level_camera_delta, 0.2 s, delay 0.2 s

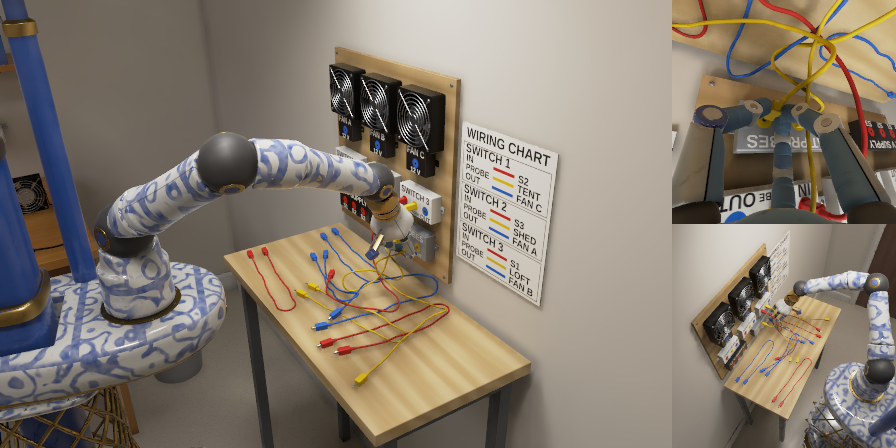R 119 652 1203, 25 84 49, -49 -33 81, 5, tips 0 -22 145, 3 1 146, -6 1 148. Base. Camera 771, -2 44 90, 100 4 0

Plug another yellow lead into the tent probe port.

R507500504500500500519t500522489i472484475m533483471
